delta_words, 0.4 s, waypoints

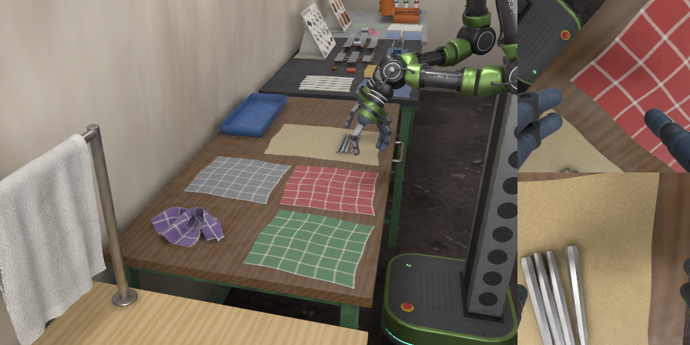R 384 687 1736, 0 100 0, 95 0 -30, 126, tips 0 -75 145, 12 74 146, -12 73 147. L 327 642 1440, 0 100 0, -92 0 -39, 69, tips 0 43 145, 12 -43 147, -12 -43 147. Base. Camera 1585, -1 45 89, 100 3 0

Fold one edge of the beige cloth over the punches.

R right 7 away 3 close 23t500516500i500484500m500484500 L right 8 down 7 away 25 cw 6 close 25t500488500i500512500m500512500 B500500500
